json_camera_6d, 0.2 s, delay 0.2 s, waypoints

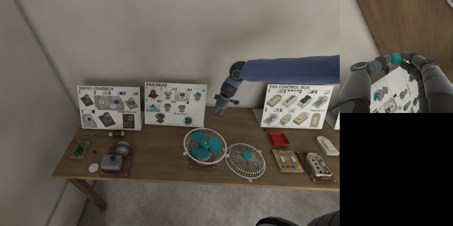R 307 -25 1037, 5 38 92, -39 86 -33, 22, tips 0 -24 176, 15 20 178, -15 21 178. Base. Camera 892, 0 -71 -71
{"arm": {"position": [0.307, -0.025, 1.037], "rotation": [0.919, 0.345, -0.193, -0.392, 0.857, -0.334], "gripper": 0.022, "thumb": [0.000, -0.024, 0.176], "index": [0.015, 0.020, 0.178], "middle": [-0.015, 0.021, 0.178]}, "base": [0.000, 0.000, 0.000]}

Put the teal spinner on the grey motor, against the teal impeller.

{"arm": {"position": [0.262, 0.020, 0.958], "rotation": [0.985, -0.166, 0.054, 0.173, 0.880, -0.442], "gripper": 0.007, "thumb": [0.000, -0.004, 0.168], "index": [0.015, 0.004, 0.172], "middle": [-0.015, 0.004, 0.172]}, "base": [0.000, 0.000, -0.001]}
